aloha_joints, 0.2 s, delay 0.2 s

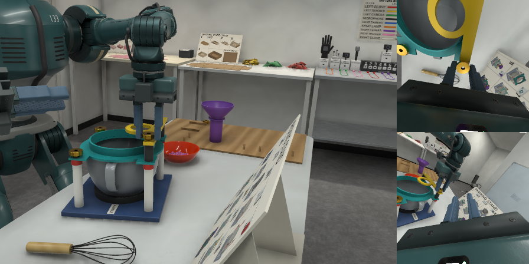R joints 69 57 -68 75 -13 61 -134, 569 -218 307, 24 97 -1, 69 -16 71, 20. L joints 99 4 -100 59 -77 87 -5, 551 -1 198, 0 0 -100, 86 51 0, 29. Torso joints 346. Base. Camera 1096 -540 439, -58 76 -29, 79 62 4
[1.732, 0.067, -1.741, 1.025, -1.352, 1.516, -0.095, 0.26, 1.201, 0.999, -1.195, 1.303, -0.220, 1.060, -2.342, 0.18, 0.346, 0.000, 0.000, 0.000]

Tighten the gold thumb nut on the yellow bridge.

[1.721, 0.076, -1.717, 1.043, -1.373, 1.528, -1.031, 0.00, 1.202, 1.000, -1.195, 1.305, -0.220, 1.060, -2.342, 0.18, 0.345, 0.000, 0.000, 0.000]
